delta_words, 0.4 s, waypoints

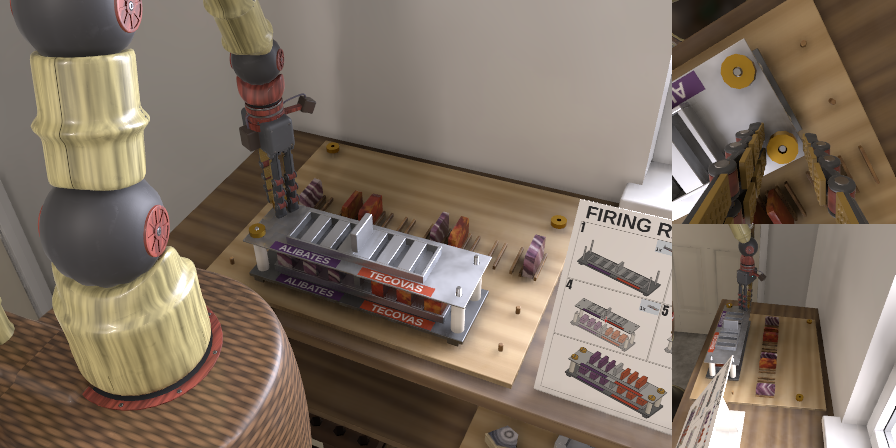R -168 824 1092, 0 100 -1, -58 1 81, 37. Base. Camera 956, -5 63 77, 100 8 0

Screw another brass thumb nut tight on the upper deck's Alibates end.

R right 1 up 1 ccw 29 close 37 B500500500
